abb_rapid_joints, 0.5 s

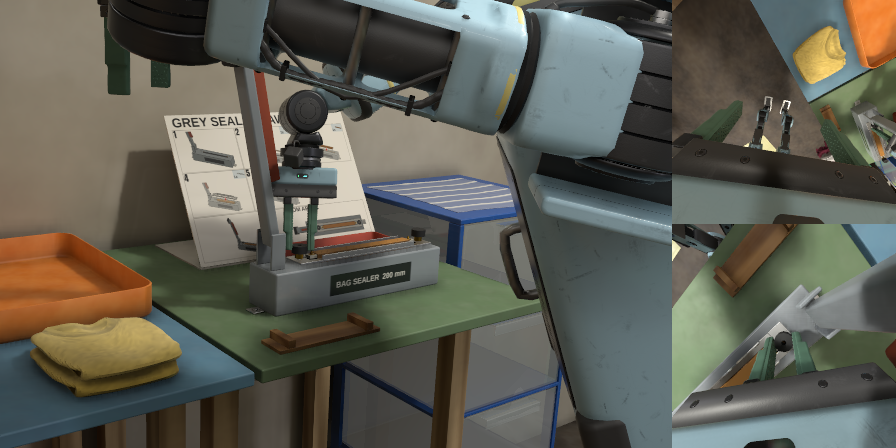R joints -33 109 27 108 108 -58 -82, 395 -410 102, -5 22 -97, 97 25 1, 24. L joints 120 9 -71 76 -85 112 -110, 496 20 380, 0 0 -100, 0 -100 0, 110. Torso joints 462. Base. Camera 177 869 441, 12 -97 -23, -99 -13 4
T_ROB_R: MoveAbsJ [-33.0,108.7,27.0,108.1,107.7,-58.0,-82.2], vmax, fine, tool0;
T_ROB_R: g_MoveTo 23.7;
T_ROB_L: MoveAbsJ [119.6,8.9,-70.8,76.1,-84.8,112.4,-110.1], vmax, fine, tool0;
T_ROB_L: g_MoveTo 110.0;
Set_torso [461.7];
Set_base [0.0,0.0,0.0];

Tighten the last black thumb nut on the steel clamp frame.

T_ROB_R: MoveAbsJ [-25.8,103.9,21.2,113.9,98.4,-53.1,-41.3], vmax, fine, tool0;
T_ROB_R: g_MoveTo 17.9;
T_ROB_L: MoveAbsJ [119.6,8.9,-70.8,76.0,-84.8,112.4,-110.2], vmax, fine, tool0;
Set_base [0.0,0.1,0.0];
